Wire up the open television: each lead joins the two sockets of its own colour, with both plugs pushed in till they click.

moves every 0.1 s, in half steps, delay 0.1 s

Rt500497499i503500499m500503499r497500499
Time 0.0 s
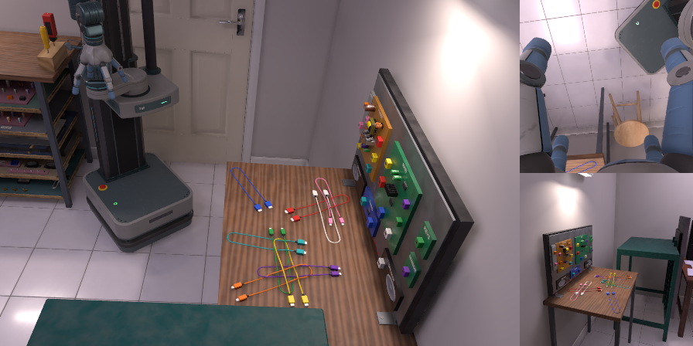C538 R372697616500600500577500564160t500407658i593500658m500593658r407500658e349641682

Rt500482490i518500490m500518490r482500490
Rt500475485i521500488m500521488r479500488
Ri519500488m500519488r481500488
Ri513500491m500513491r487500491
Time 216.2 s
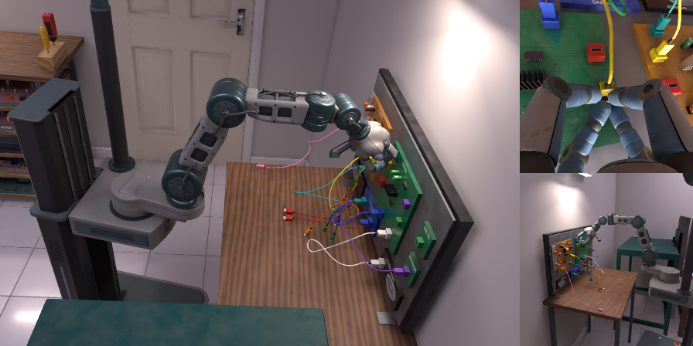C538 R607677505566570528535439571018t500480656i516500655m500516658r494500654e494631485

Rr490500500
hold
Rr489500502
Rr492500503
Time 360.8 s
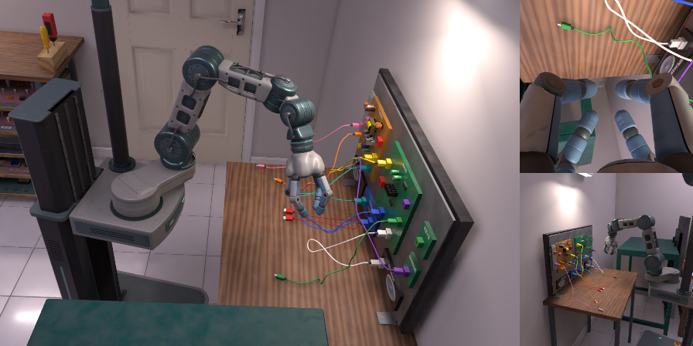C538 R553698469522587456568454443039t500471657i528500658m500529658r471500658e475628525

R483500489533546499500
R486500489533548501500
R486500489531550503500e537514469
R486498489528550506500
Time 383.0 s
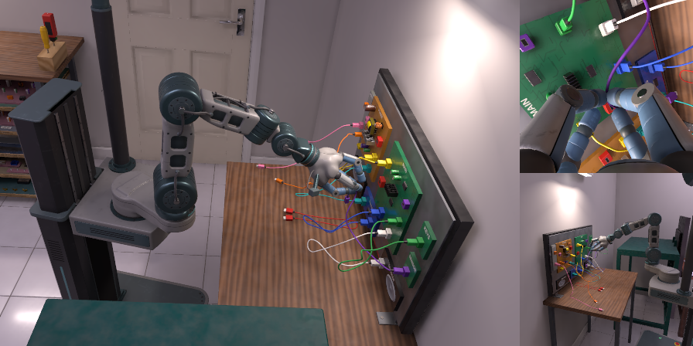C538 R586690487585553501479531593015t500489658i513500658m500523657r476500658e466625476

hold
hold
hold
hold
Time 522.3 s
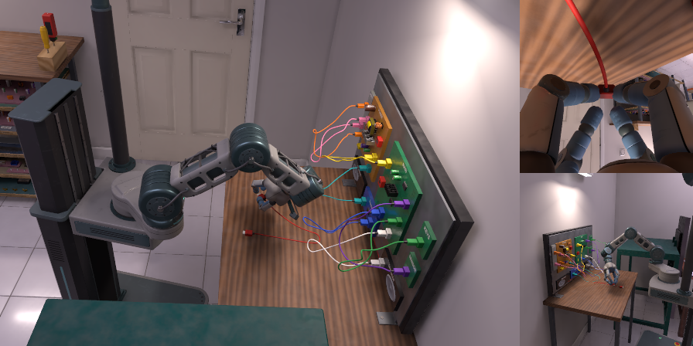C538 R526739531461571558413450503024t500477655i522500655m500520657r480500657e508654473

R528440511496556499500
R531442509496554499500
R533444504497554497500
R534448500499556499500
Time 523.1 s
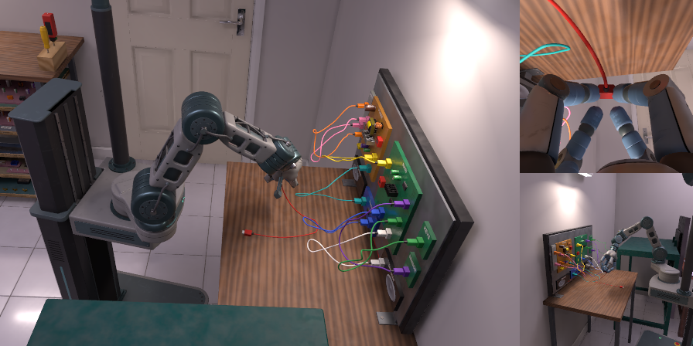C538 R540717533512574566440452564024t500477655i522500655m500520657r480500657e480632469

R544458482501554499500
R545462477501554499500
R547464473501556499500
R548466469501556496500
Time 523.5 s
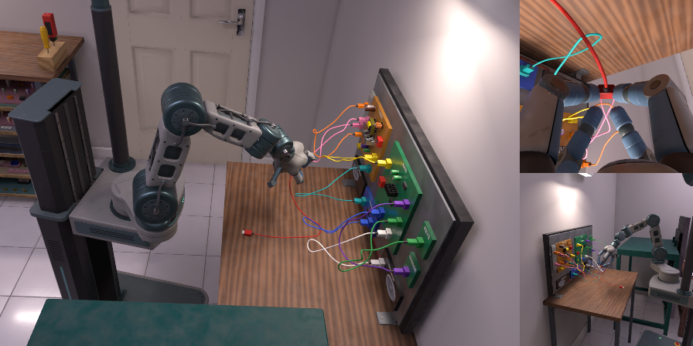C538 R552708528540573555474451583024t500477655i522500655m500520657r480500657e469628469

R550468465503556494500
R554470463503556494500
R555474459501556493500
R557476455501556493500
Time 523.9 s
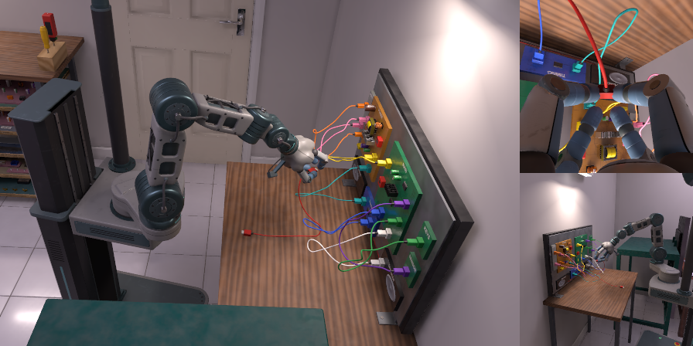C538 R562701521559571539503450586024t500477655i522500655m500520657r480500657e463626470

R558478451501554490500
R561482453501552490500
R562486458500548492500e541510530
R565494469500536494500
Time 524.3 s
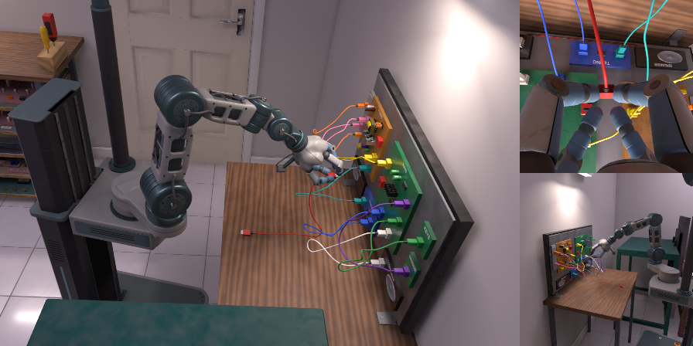C538 R576696509574566511536446576024t500477655i522500655m500520657r480500657e466626474

R564504479500522497500
R562510492500510497500
R559512500
R552510499
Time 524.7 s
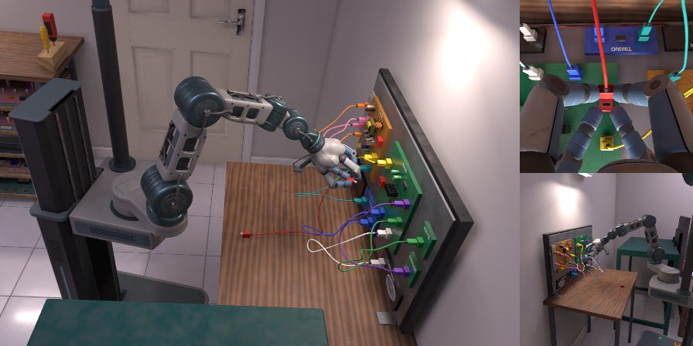C538 R589697505577564501545445570024t500477655i522500655m500520657r480500657e476629480

R547510501
R528508500
hold
R500498500
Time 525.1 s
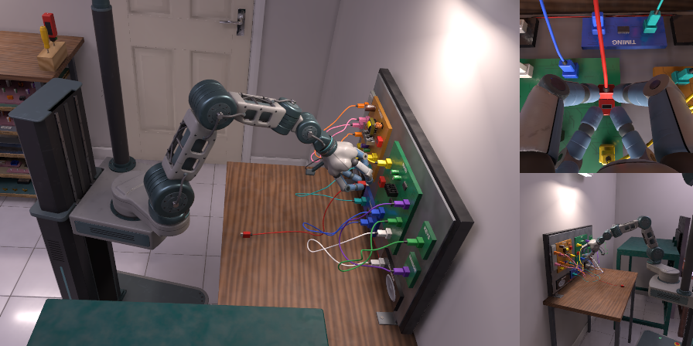C538 R597698505577564501545445571024t500477655i522500655m500520657r480500657e484632483

hold
hold
hold
hold
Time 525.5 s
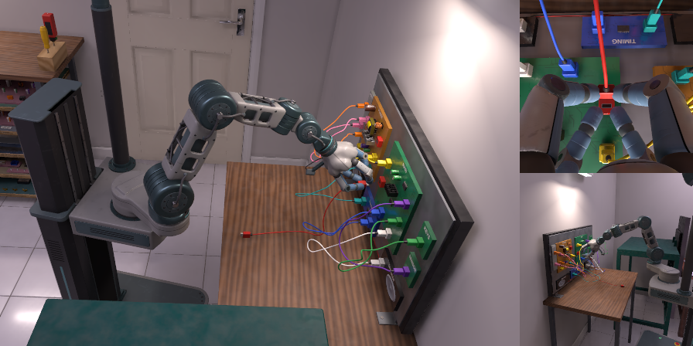C538 R597698506577564501545445571024t500477655i522500655m500520657r480500657e484632483

hold
R514494500497500494500
R527488501497500489500
R531490500499500490500
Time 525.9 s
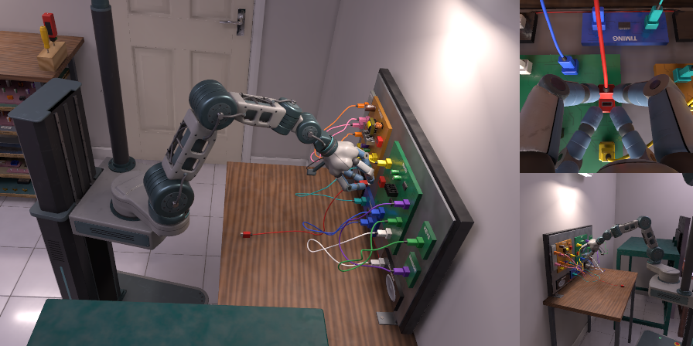C538 R599697506579562500543445571024t500477655i522500655m500520657r480500657e484632483

R527494499500500494500
R517496500
R510498501
R508498500
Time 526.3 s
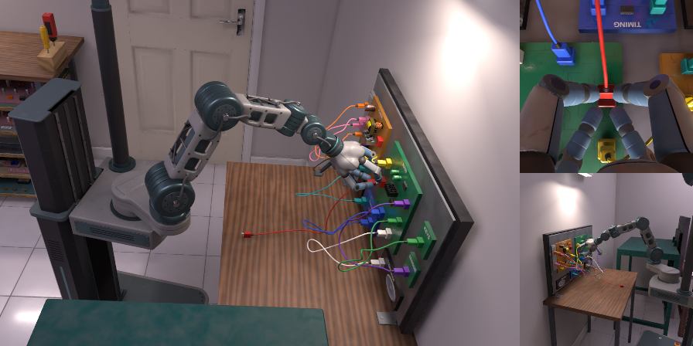C538 R604696506581559500541443571024t500477655i522500655m500520657r480500657e487633484

R508500500
R507500501
R506498503
R507498501
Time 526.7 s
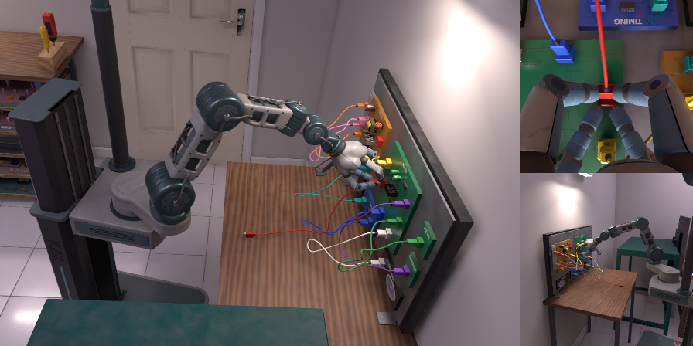C538 R605696506581559500541443571024t500477655i522500655m500520657r480500657e489634485

R507496501
R507494501
R508492500
R510494501
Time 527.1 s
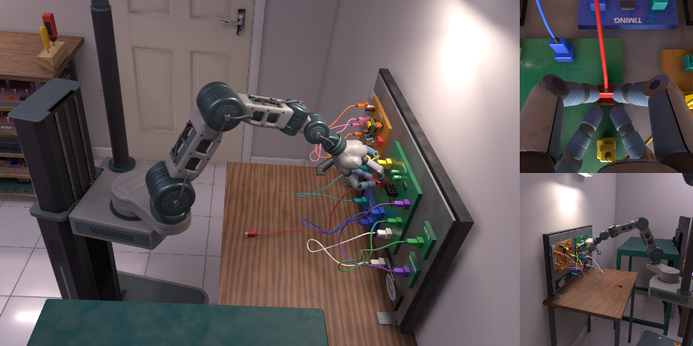C538 R605695506581559500541443571024t500477655i522500655m500520657r480500657e489634485

R511496500
R514498500
R517498500
R518500501
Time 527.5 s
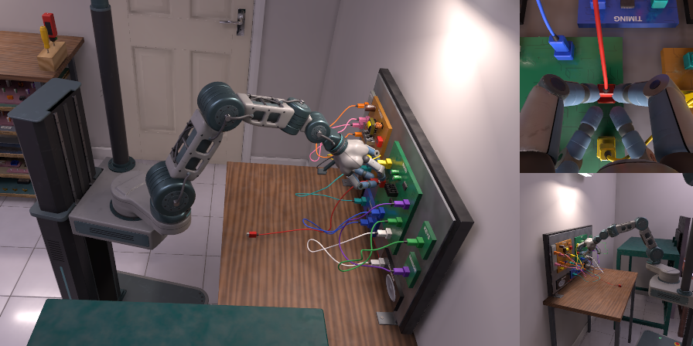C538 R606695506580560500542444571024t500477655i522500655m500520657r480500657e489634485

R521500501
R524500501
R521500501
R520500500
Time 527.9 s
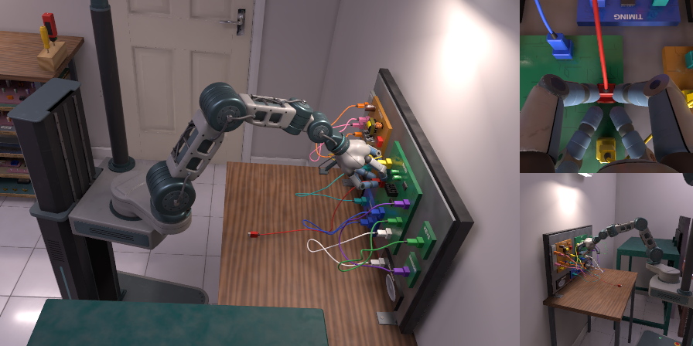C538 R607695506580560500542444571024t500477655i522500655m500520657r480500657e491634485

R520500500
hold
hold
hold
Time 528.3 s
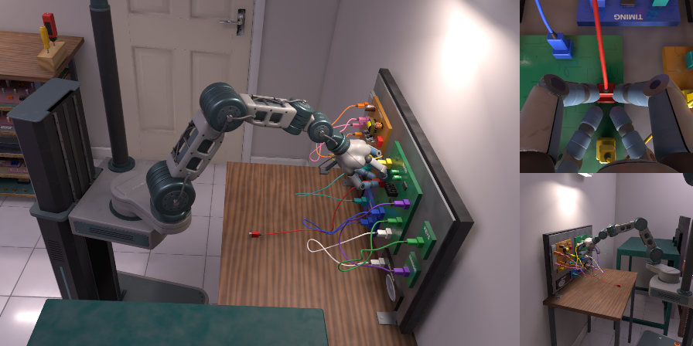C538 R607695506580560500542444572024t500477655i522500655m500520657r480500657e491634485

hold
R507502499t500489502i512500502m500514500r487500500
R496502499t500487503i514500503m500517500
R496504499t500486503i515500503m500517500
R492500500t500493502i509500503m500514501r493500501
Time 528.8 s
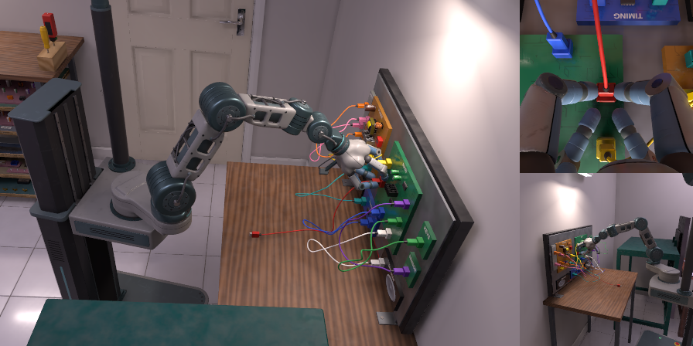C538 R607695506580559500541444571036t500471657i528500656m500526656r474500657e490634485

R472492500t500501500i501500501m500511501r495500501
R445484498i497500499m500508501r498500500
R422474498t500503499i496500499m500502501r500500501
R411470498m500495500r501500500
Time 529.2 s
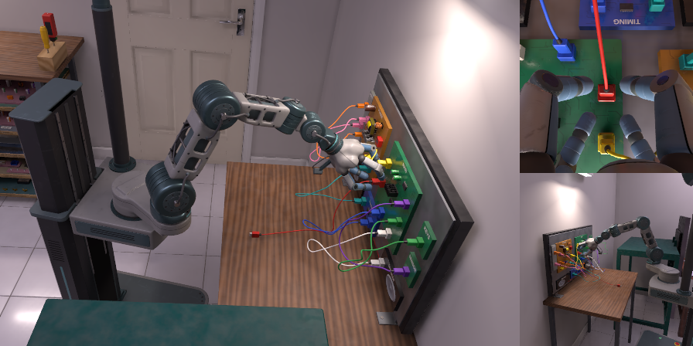C538 R601694506581559500541443571055t500466658i535500658m500540657r466500657e484631483

R405474501499500504500m500493500
R401478505499500510500m500493500
R398482508500500514500
R397486510500500517500
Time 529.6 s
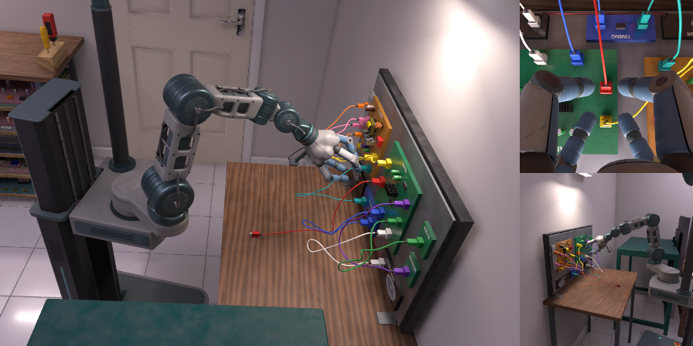C538 R581688506580560500542444572048t500467657i532500658m500535657r467500658e469626477

R397490510500500517500
R397490510500500517500
R398490511500500520500
R401492511500500520500
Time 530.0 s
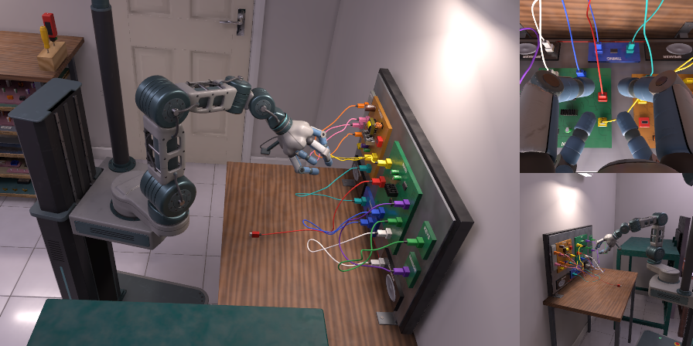C538 R559685508573568501547449572046t500467657i532500657m500533657r467500658e456625469

R417494510499498516500
R436496507500500511500
R465498504500500508500
R487500501
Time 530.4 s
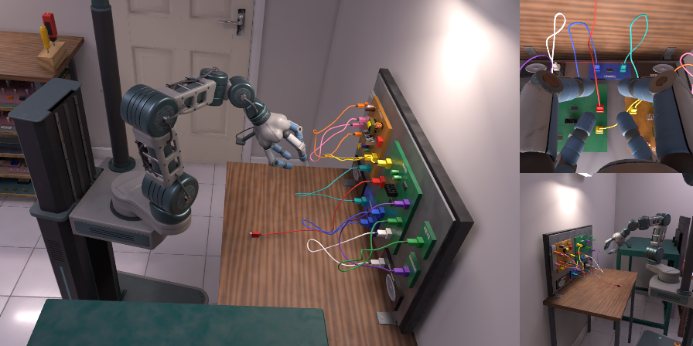C538 R542684510566575502552453572046t500467657i532500657m500532657r467500658e451626461

hold
hold
hold
R500500500500502500500
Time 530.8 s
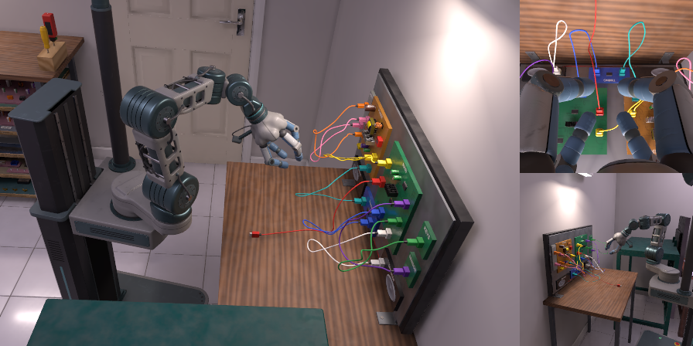C538 R540684510564577502553455572046t500467657i532500657m500532657r467500658e451626460

R503504500501504501500
R507508499503508503500
R510510496504512504500
R514514494507516504500
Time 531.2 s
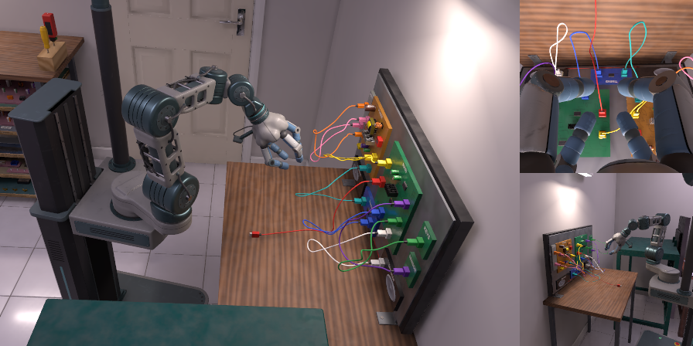C538 R541685510563578500556455569046t500467657i532500657m500532657r467500658e452626462

R517518494508520506500
R518522493508526509500
R521526493510530510500
R523528492511534509500
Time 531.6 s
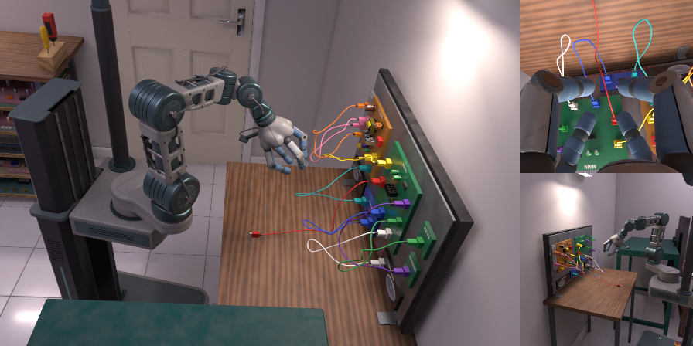C538 R544689508558581495569454556046t500467657i532500657m500532657r467500658e455625467

R521532487511538509500
R521534487514540509500e527502541
R521536487516544510500e528502545
R520538489514550511500e532500550
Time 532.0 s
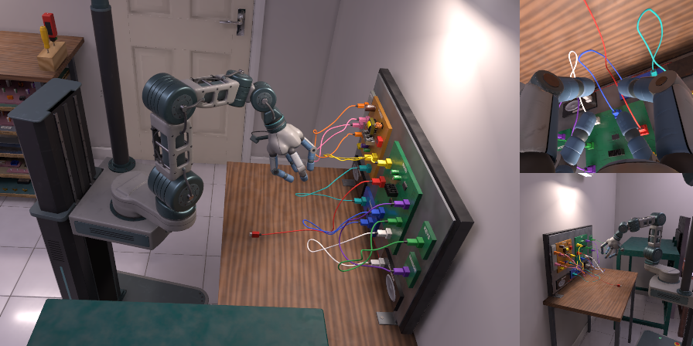C538 R549696505550586487584455529046t500467657i532500657m500532657r467500658e460625475

R516540484513554510500e538500552
R513542484513556510500e538500552
R510544487513558510500e538502552
R506544486513562510500e541502552
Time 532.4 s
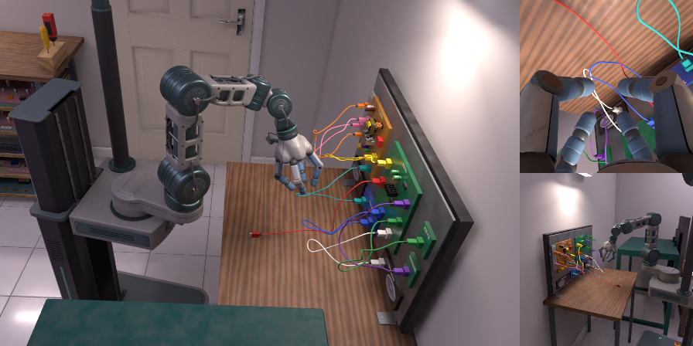C538 R552704503538590480592460495046t500467657i532500657m500532657r467500658e468625485

R501544484511564509500e540504551
R494544486510566510500e541504550
R489542486510566510500e540504548
R484542487508568509500e537504545
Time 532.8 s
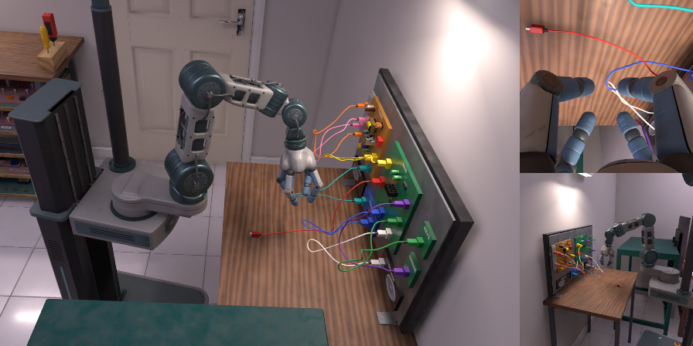C538 R551715499517595474578471445046t500467657i532500657m500532657r467500658e477626496

R479542490506568508500e537506542
R475540491504568510500e535508538
R469536491503566508500e532508535
R465534493501566510500e528508531
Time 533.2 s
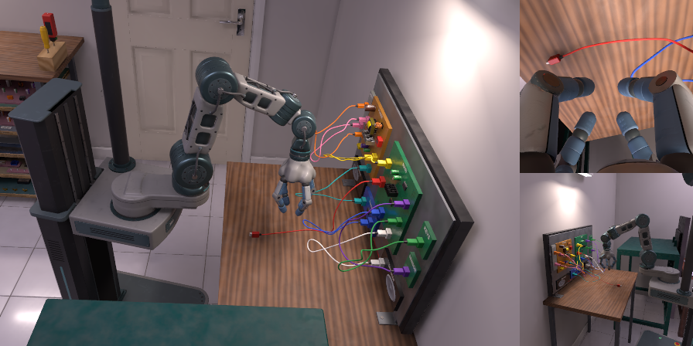C538 R546724497498597475544478413046t500467657i532500657m500532657r467500658e485627505

R462534496501564510500e525510528
R462532499500562508500e523510523
R458528500499560510500e520510520
R456526499497556511500e517510517
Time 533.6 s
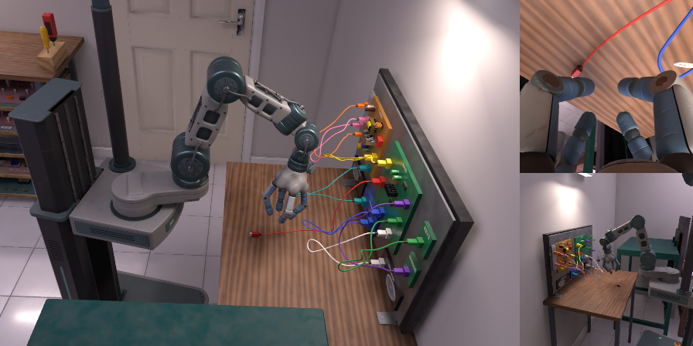C538 R537731497480596481501480402046t500467657i532500657m500532657r467500658e490629511

R456524501496552510500e514512514
R458522503496550510500e510510510
R460518503496546510500e510510507
R463516503496540510500e508510506
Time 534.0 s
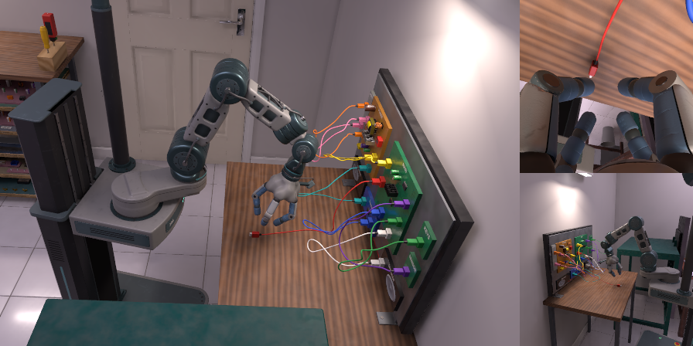C538 R529735497469594487470477407046t500467657i532500657m500532657r467500658e493631514

R467514504497536508500e504508504
R469512506497532508500e503508503
R473510504496526507500e501506501
R477508503497520506500e501504501
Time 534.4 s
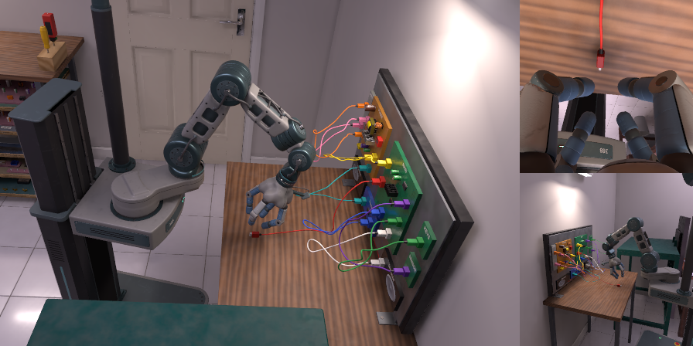C538 R521739498459591496446472421046t500467657i532500657m500532657r467500658e494633515

R483506503499516504500e500504500
R487504501499512504500e500504500
hold
R497500500500502500500
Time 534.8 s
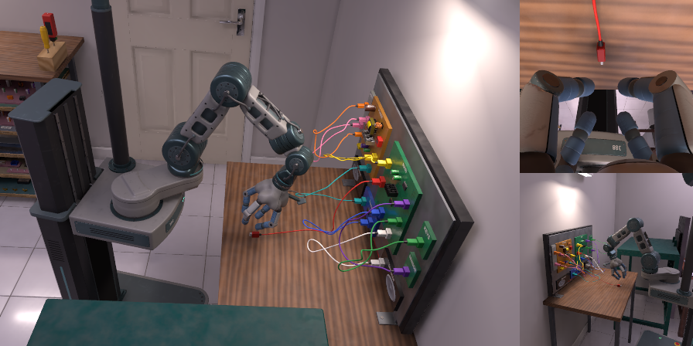C538 R517740499456590499438469428046t500467657i532500657m500532657r467500658e494634515

hold
hold
hold
R501510501500498508500t500503499i495500498m500495498r505500498
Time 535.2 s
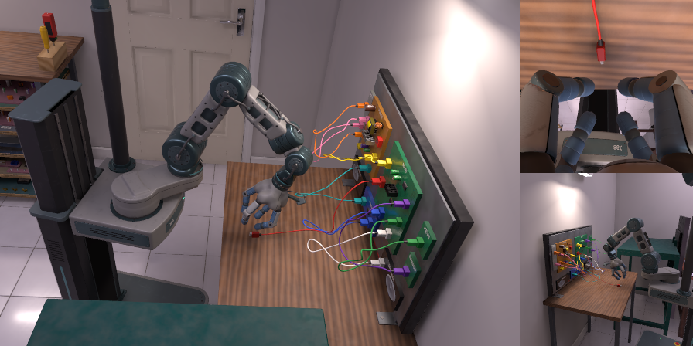C538 R517740499456590499438469428046t500467657i532500657m500532657r467500658e494634515

R503522503499494518500t500512496i482500493m500482493r518500493
R507534507499490527500t500505499i492500498m500492498r508500498
R507542510497488531500t500512495i481500492m500481492r519500492
R510544507499490530500t500495503i508500504m500508504r492500504
